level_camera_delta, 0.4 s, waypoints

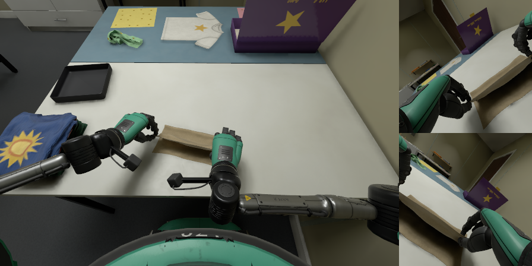R 58 462 243, 6 89 46, 16 -46 87, 13, tips 16 33 126, 20 45 119, 4 77 126, -13 76 122, -27 78 109. L -150 462 292, 21 94 28, -34 34 -88, 2, tips 16 -40 124, 21 -52 123, 4 -62 125, -13 -63 122, -27 -65 109. Base. Head 0 51. Camera 1298, 0 84 54, 100 0 0

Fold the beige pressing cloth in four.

R496514484507500499487t501506499i500496498m499501500r500499500l500500500 L495516484505500498498t500495499i499505498m500500501r500500500l500500500 B500500500 E500500
